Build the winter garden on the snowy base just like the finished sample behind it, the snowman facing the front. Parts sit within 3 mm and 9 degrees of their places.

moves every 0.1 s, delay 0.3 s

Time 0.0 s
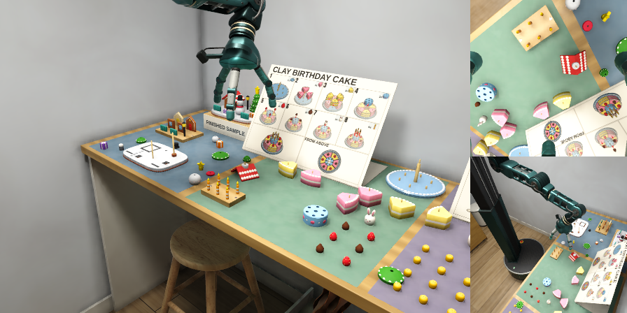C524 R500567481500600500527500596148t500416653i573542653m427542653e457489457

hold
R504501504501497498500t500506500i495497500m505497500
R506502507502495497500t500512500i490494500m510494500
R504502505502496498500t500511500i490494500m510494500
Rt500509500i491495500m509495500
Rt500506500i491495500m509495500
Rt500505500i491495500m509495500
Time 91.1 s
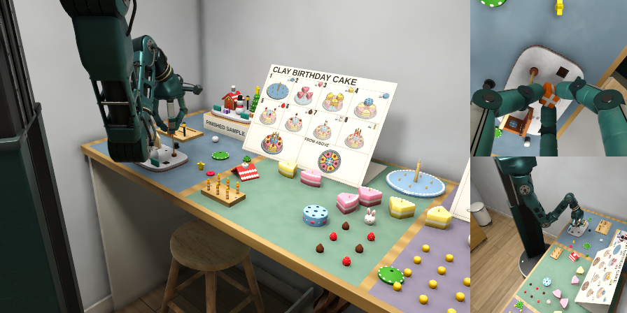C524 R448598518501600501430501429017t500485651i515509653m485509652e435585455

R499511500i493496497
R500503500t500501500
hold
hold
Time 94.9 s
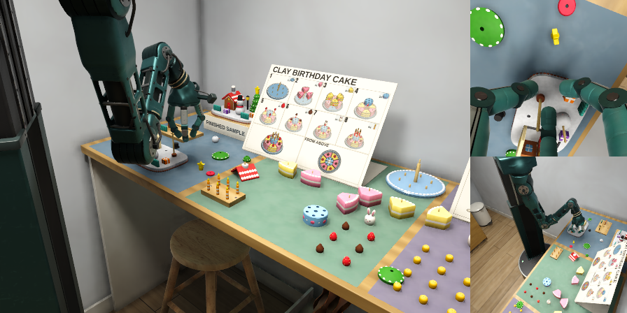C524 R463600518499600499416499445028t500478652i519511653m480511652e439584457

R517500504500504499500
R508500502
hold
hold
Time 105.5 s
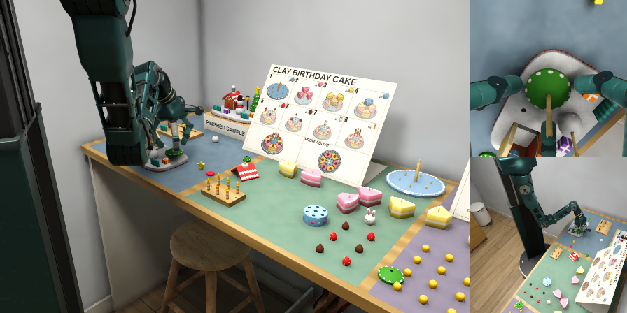C524 R449612527501600499432500426061t500461646i533519646m467519646e436584456

R547490467500516500500
R555498467500519499500
R558500469499520499500
R558501467499520499500
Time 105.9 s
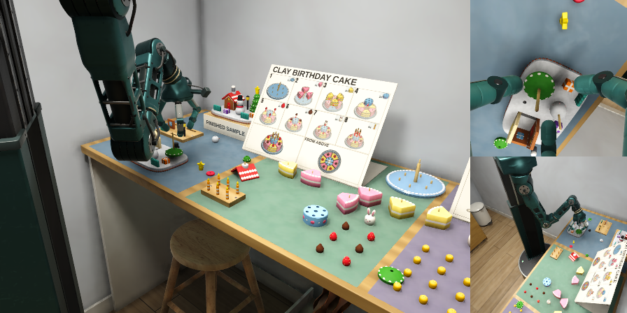C524 R457598519501600499425500434061t500461646i533519646m467519646e438584459

R556501463500520499500
R552501458500520499500
R549500454500521499500
R544500450500520499500
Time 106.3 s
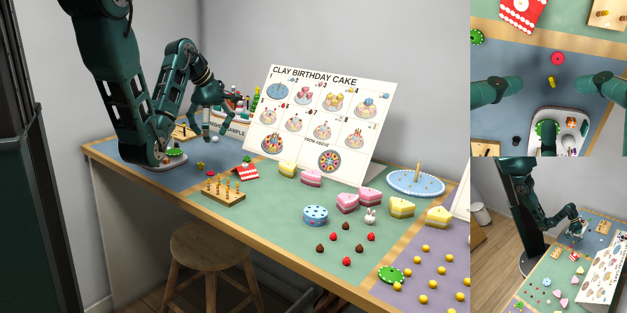C524 R485597503500600499408500462061t500461646i533519646m467519646e447584453

R540500447500520499500
R535501443499520499500
R530501440499520499500
R525501438499520500500
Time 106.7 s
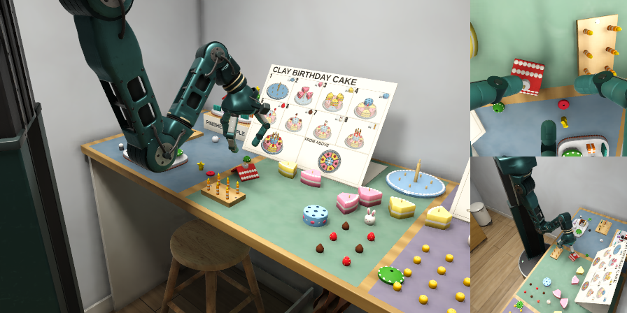C524 R503597486500600500401500487061t500461646i533519646m467519646e451584449

R523501437500520500500
R529500442499518499500
R537500447499516499500
R543501450499514500500
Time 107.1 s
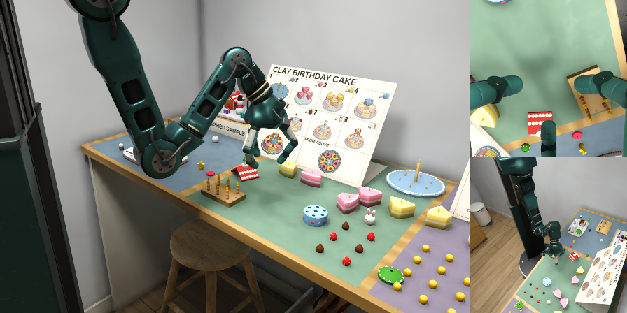C524 R516597461500600500401500517061t500461646i533519646m467519646e455585443

R546501450499513500500
R546500450499511499500
R546500450500510499500
R545501450500509499500
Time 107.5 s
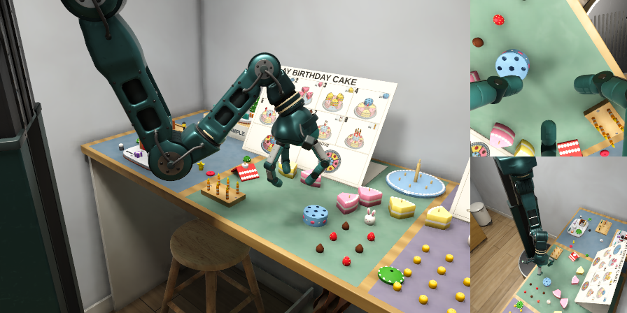C524 R530597437500600500408500540061t500461646i533519646m467519646e465582438

R545504450499508499500
R545510452499507499500
R542516455500506499500
R533524465500505499500
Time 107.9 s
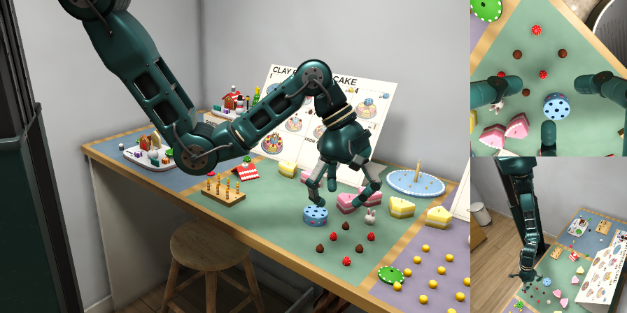C524 R550597416499600501416499554061t500461646i533519646m467519646e480575430

R522529477499503498500
R512527488
R505521496
R501512501
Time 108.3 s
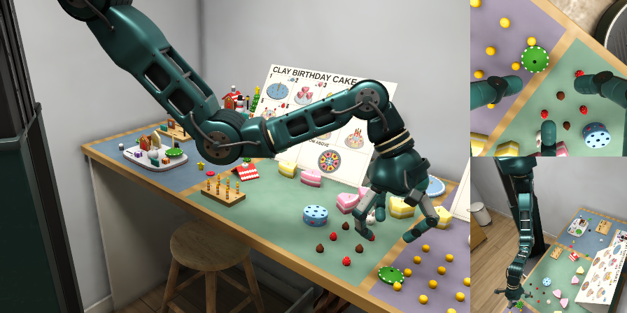C524 R567604397499600501421498561061t500461646i533519646m467519646e492565421

hold
hold
R500500500500500500500
R500502500t500502498i498499496m502499496
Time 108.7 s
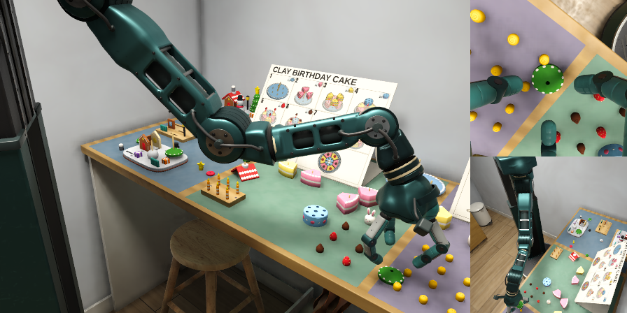C524 R570613394500600500422500562061t500461646i533519646m467519646e492564420

R501510499t500505492i496498493m504498493
R501519499t500505493
R500525499i498499496m502499496
R500526499t500501501i499500500m501500500
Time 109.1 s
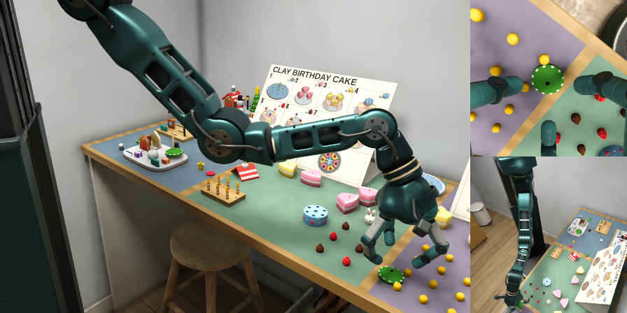C524 R570614394500600500422500562055t500464643i531518642m469518642e492564420

R500521500t500500504i496498499m504498499
R500514500t500499500i500500499m500500499
R500507501t500500501i499499499m502499499
R499504501t500502499i496498497m504498497
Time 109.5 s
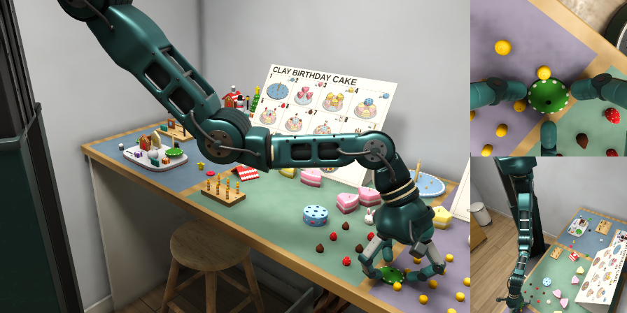C524 R570624393500600500422500562051t500466639i529517639m471517639e492565420

Rt500500499i501501500m499501500
Rt500500498i502501500
Rt500501498i499500500m503498500
Rt500504499i501501500m503498499
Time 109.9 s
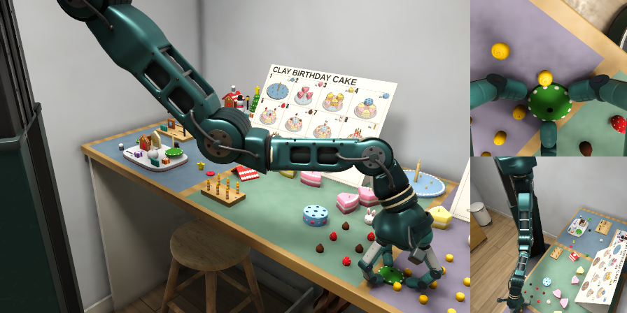C524 R570626393501600500422501562045t500468639i526515637m474515637e492565420

R499502500t500505499
R500502500
Rt500499500i496498499m503498499
Rt500499500i495497498m505497498
